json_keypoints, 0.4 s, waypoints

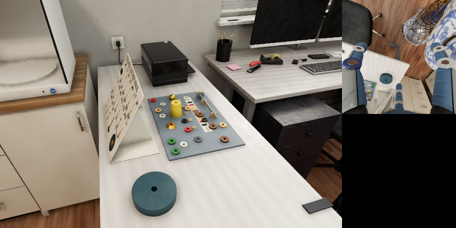R 183 -272 349, 0 0 -100, 0 100 0, 142, tips 0 -82 147, 71 41 147, -71 41 147. Base. Camera 213 -181 607, 81 -10 -57, -13 -99 -1
{"arm": {"points": [182.7, -271.8, 468.7, 182.9, -352.7, 348.6, 182.9, -190.6, 348.8], "thumb": [0.0, -81.8, 146.7], "index": [70.7, 40.8, 146.7], "middle": [-70.7, 40.8, 146.7]}, "base": [0.0, 0.0, 0.000]}

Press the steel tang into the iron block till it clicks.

{"arm": {"points": [183.3, -270.7, 469.0, 183.3, -351.7, 349.0, 183.3, -189.6, 349.0]}, "base": [48.8, 72.5, -0.119]}
